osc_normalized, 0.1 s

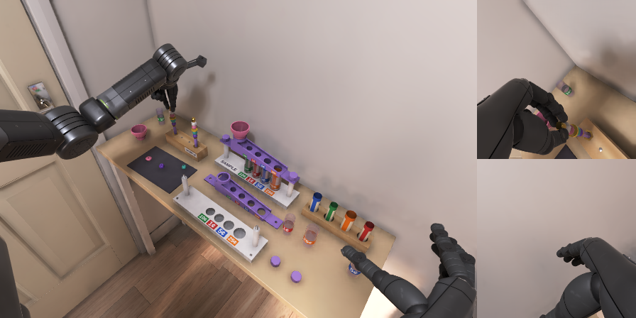R 470 -214 336, 58 76 -29, 81 -53 24, 96, tips 15 -12 123, 21 106 124, 4 106 125, -13 107 122, -28 104 102. L 523 531 162, 0 0 -100, -11 -99 0, 7, tips 15 -35 125, 24 -56 125, 6 -58 126, -10 -40 66, -22 -39 60. Base. Camera 189 -222 659, 47 56 -68, 77 -64 2

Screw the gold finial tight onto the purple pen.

[0.000, 0.000, 0.000, 0.000, 0.000, 0.000, -1.00, 0.000, 0.000, 0.000, 0.000, 0.000, 0.000, 0.000, 0.000, 0.000, 0.000, 0.000, 0.000, 0.000, 0.000, 0.000, -0.002, 0.000, 0.000, 0.000, 0.001, -0.187, 0.92, 0.000, 0.000, 0.000, 0.000, 0.000, 0.000, 0.000, 0.000, 0.000, 0.000, 0.000, 0.000, 0.000, 0.000, 0.000, 0.000, 0.000, 0.000]
